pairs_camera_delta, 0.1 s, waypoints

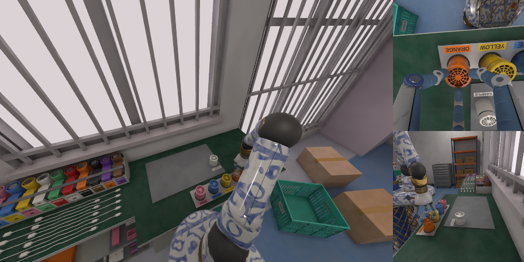R 267 249 815, 0 77 63, -99 -10 13, 42, tips 0 -29 146, 25 15 146, -25 15 146. Base. Camera 1549, 0 -77 -63

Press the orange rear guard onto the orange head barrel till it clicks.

position x=+0 y=+4 z=+3 grip=-1 thumb thumb_x=+0 thumb_y=+0 thumb_z=+0 index index_x=+0 index_y=+0 index_z=+0 middle middle_x=+0 middle_y=+0 middle_z=+0 | base forward=+1 left=+0 turn_left=+0.1
